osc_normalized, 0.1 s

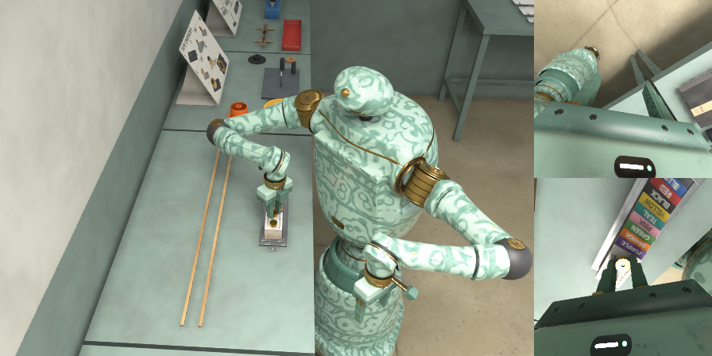R 323 -127 75, 0 0 -100, -100 -9 0, 23. L 400 369 162, 0 0 -100, 100 0 0, 73. Base. Camera 1103 860 1251, -47 -62 -64, -80 60 1

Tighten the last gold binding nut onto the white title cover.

[0.000, 0.005, 0.000, 0.008, -0.011, -0.292, 0.99, 0.000, 0.000, 0.000, 0.000, 0.000, 0.000, -0.33, 0.000, 0.000, 0.000]
